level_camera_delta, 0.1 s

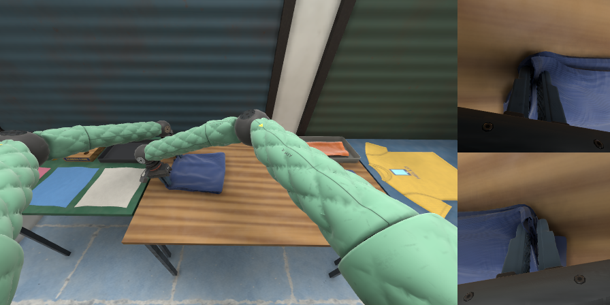R -318 694 533, 24 97 -2, -97 24 5, 10. L -307 695 742, 24 97 -1, 97 -25 -6, 10. Base. Head 0 41. Camera 1515, 0 67 75, 100 0 0

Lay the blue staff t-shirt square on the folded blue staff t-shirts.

R503502499500500500499 L502501500500500500499 E500500
